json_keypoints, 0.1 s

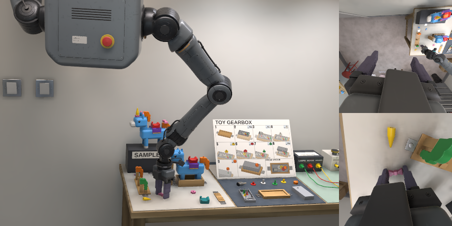R 189 -268 13, 0 0 -100, 74 67 0, 42. L 320 108 591, 0 0 -100, 0 -100 0, 94. Base. Camera -1589 -297 838, 97 1 -25, 3 -100 6
{"right": {"points": [189.8, -268.0, 132.7, 166.5, -288.3, 12.7, 212.4, -246.8, 12.7]}, "left": {"points": [320.3, 107.9, 711.1, 320.2, 50.9, 591.1, 320.2, 164.9, 591.2]}, "base": [0.0, 0.0, 0.000]}

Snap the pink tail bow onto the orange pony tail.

{"right": {"points": [189.9, -267.9, 132.8, 172.2, -283.2, 12.8, 206.9, -251.9, 12.8]}, "base": [-0.1, 0.0, 0.000]}
